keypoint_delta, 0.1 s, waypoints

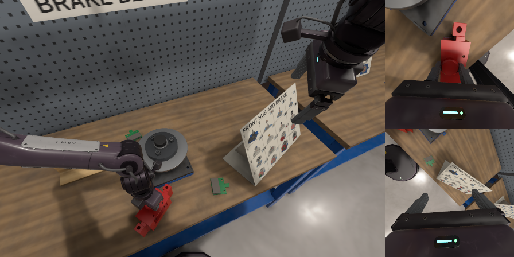R 234 263 311, 0 96 29, 19 -28 94, 110. L -154 678 206, 0 100 -1, 86 0 -51, 44. Base. Head 0 50. Camera 785, 0 77 63, 100 0 0

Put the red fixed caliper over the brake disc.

R501500499499499499497500500 L519496515487499495519500505 B500500500 E503500
